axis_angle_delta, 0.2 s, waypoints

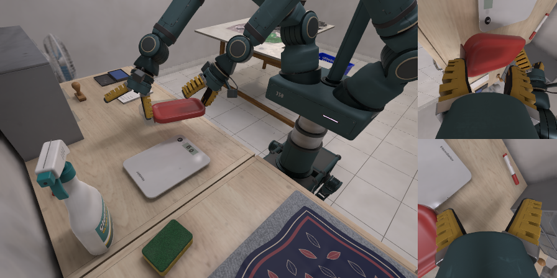R 744 -292 133, 66 15 -74, 69 -51 51, 85. L 547 -211 144, 53 -36 -77, 80 -9 59, 64. Camera 929 263 502, -52 -55 -66, -75 66 4

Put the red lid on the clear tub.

right position: -0.6 -4.9 -0.2; rotation: 0.22 0.30 -0.93 2.7; gripper: 8.7
left position: 0.3 -4.3 0.1; rotation: -0.12 -0.16 -0.98 2.5; gripper: 6.0
